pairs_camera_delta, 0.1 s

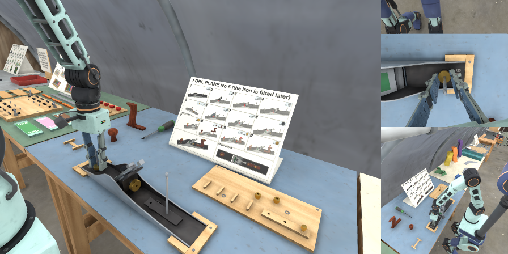R -304 115 672, -5 91 41, -93 -19 32, 28. Base. Camera 423, 4 -91 -41

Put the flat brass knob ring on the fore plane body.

position x=+0 y=+0 z=+0 grip=+10
